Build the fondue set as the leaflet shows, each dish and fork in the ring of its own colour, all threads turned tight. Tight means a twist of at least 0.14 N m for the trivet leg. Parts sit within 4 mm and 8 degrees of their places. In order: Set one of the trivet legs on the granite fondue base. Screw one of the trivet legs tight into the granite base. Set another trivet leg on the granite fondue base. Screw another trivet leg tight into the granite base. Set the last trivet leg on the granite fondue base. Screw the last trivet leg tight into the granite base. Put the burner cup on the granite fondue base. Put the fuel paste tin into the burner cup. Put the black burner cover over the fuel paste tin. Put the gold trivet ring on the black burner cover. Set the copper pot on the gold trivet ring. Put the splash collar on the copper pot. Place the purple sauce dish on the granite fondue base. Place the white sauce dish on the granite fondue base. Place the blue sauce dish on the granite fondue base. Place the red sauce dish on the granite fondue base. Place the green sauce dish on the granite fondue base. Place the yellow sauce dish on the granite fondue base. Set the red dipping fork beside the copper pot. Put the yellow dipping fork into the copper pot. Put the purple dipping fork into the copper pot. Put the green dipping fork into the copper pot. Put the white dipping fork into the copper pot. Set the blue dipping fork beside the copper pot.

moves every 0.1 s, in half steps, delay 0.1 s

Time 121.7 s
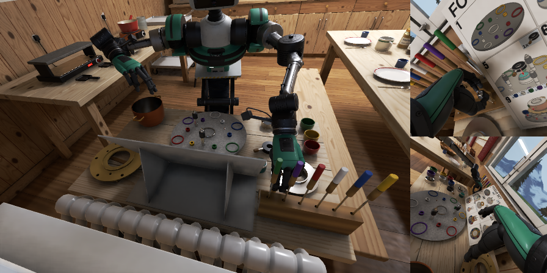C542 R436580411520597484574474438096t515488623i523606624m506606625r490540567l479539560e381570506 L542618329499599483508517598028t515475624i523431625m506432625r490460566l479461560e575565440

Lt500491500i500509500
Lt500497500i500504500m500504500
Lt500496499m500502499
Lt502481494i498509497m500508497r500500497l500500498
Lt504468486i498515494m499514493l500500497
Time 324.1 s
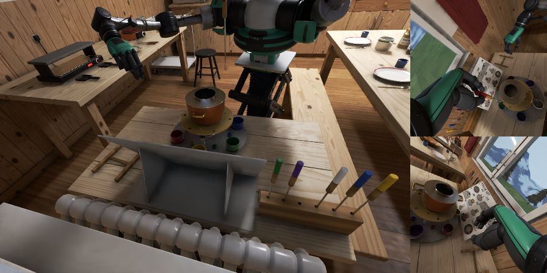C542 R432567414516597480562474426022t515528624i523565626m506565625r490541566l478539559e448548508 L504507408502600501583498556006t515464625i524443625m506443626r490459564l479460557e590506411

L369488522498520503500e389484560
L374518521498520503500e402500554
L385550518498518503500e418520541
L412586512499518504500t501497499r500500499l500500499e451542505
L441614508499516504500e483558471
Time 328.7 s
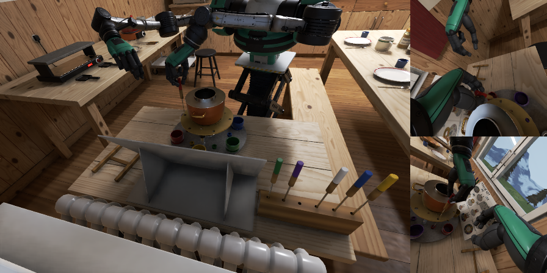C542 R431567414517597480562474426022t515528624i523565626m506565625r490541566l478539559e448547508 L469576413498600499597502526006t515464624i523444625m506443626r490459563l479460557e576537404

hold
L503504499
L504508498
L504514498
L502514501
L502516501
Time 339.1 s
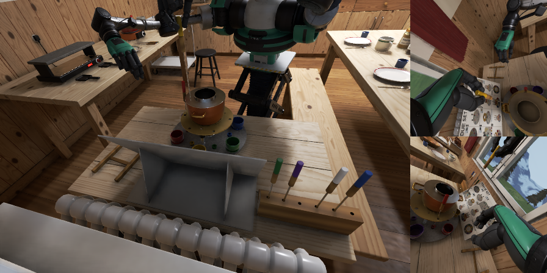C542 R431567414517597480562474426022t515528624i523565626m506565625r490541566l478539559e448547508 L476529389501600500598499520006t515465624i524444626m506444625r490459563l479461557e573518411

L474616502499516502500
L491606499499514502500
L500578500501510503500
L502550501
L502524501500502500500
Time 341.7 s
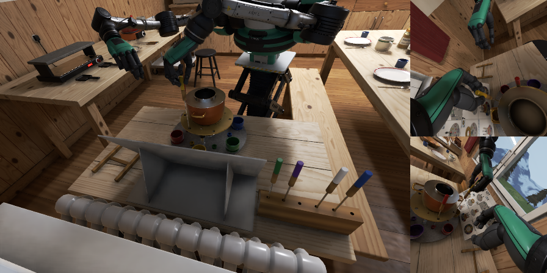C542 R431567414517597480562474426022t515528624i523565626m506565625r490541566l478539559e448547508 L475569391500600502600499509006t515465624i524444626m506444625r490459563l479461557e580539402

L502542501
L502522501
hold
hold
hold
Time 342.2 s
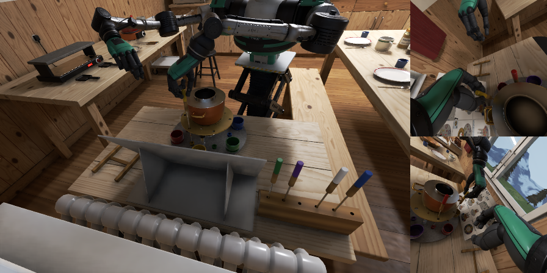C542 R432567414517597480562474426022t515528624i523565626m506565625r490541566l478539559e448547508 L475576391500600502600499509006t515465624i524444626m506444625r490459563l479461557e581542402

hold
L500504500
L498510499
L498514499
L499516502
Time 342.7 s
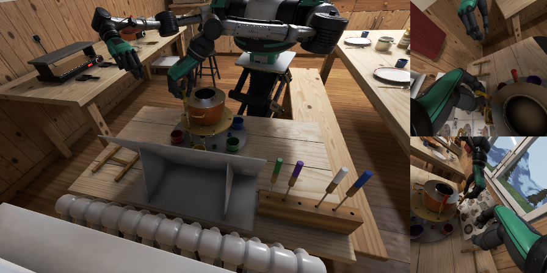C542 R432567414517597480562474426022t515528624i523565626m506565625r490541566l478539559e448547508 L475578391500600502600499509006t515465624i524444626m506444625r490459563l479461557e581543402

L502516501
L502514501
hold
hold
hold
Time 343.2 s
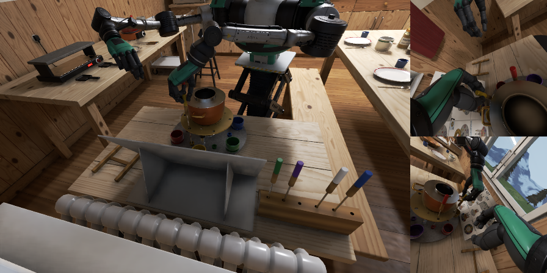C542 R431567414517597480562474426022t515528624i523565626m506565625r490541566l478539559e448547508 L475581391500600502600499509006t515465624i524444626m506445625r490459563l479461557e581544401

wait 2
Lt501498500i500501500m500501500
Lt500501500i500501500m500501500
Li500499500m500499500
Lt500502500i500498500m500498500
Lt500502500i500497500m500497500
Lt500503500i500497500m500496500
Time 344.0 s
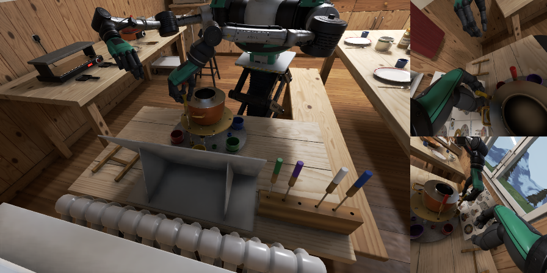C542 R431567414517597480562474426022t515528624i523565626m506565625r490541566l478539559e448547508 L475581391501600502600499509010t515467625i524442626m506443625r490459563l479461557e581544401

Lt500503500i500494500m500494500r500500501l500500501
Lm500495500r500500502l500500502
hold
Lr500500502
L500490500
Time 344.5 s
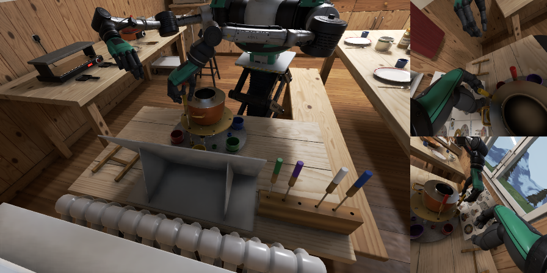C542 R431567414517597480562474426022t515528624i523565626m506565625r490541566l478539559e448547508 L475581391500600502600499509019t515470625i524436626m506437625r490460565l479461559e581544401

L500472500e502482501
L506452495500498500500t500502500i500499500m500498500e504472501
L517436482500492500500e508468498
L538440458500484500500m500498500e532472493
L564462428500474500500
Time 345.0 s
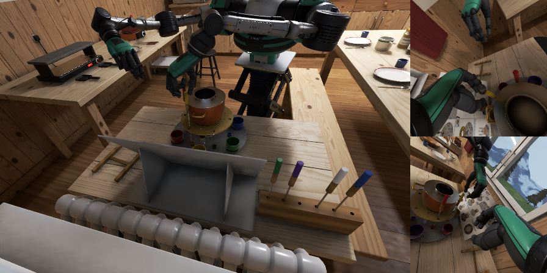C542 R431567414517597480562474426022t515528624i523565626m506565625r490541566l478539559e448547508 L477571388500600502599500512022t515472625i524435626m506435625r490460566l479461559e583538401

L584484405500464500500
L592494398499456497500
L592496398499452497500e563490490
L591494400498448499500e562488494
L591494400498446499500e551490496
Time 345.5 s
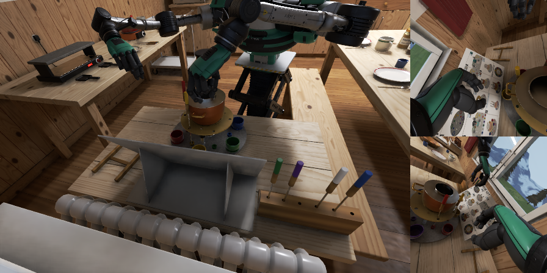C542 R432567414517597480562474426022t515528624i523565626m506565625r490541566l478539559e448547508 L498567364500600502588499547023t515472625i524435626m506434625r490460566l479461559e601536397

L591496400499446497500e542492499
L591494400499446497500e533492501
L591496400499446497500e523492501
L589496399499450497500e513494502
L591496400498452499500e507494500
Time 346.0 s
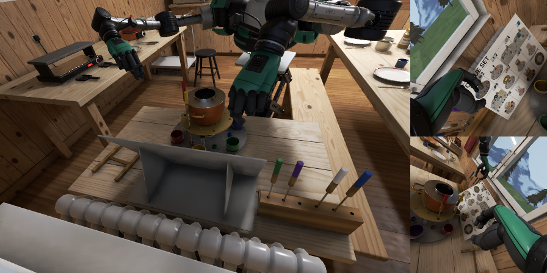C542 R431567414517597480562474426022t515528624i523565626m506565625r490541566l478539559e448547508 L522566338500600503556498583023t515472625i524435626m506434625r490460566l479461559e609534397

L587504405498458499500e501500498
L578508411498466499500e493498500
L562514431499476497500e488504499
L541518455499486497500e490506500
L520520478498492499500
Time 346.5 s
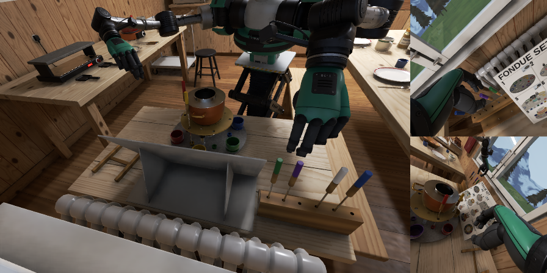C542 R431567414516597480562474426022t515528624i523565626m506565625r490541566l478539559e448547508 L541567317500600503529497596023t515472625i524435626m506434625r490460566l479461559e608534397

L507508490
hold
hold
hold
hold
L499512502
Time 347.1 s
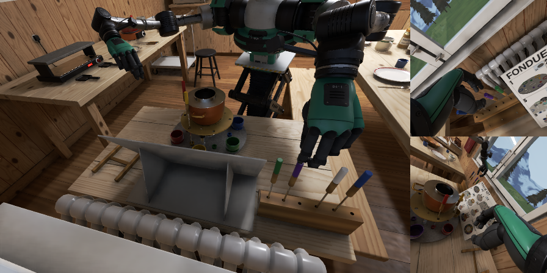C542 R432567414517597480562474426022t515528624i523565626m506565625r490541566l478539559e448547508 L543570314500600502526498597023t515472625i524435626m506434625r490460566l479461559e608536397

L497526501
L497540501501502498500
L497542501t500498500i500502500m500503500
L499540502t501496499i500503499m500502499r500500499
L502530501t500497500i500504500m500502500r499500500
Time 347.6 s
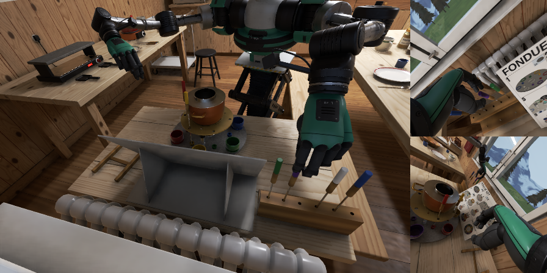C542 R431567414517597480562474426022t515528624i523565626m506565625r490541566l478539559e448547508 L543579314501600503526497596019t515470624i524436626m506436625r490460566l479461559e608539397

L502516501t500495500i500506500m500505500
Li500505500m500504500r500500501
Lt500496500i500507499m500505500
Lt500496500i500506500m500505500
Lt500496500i500505500
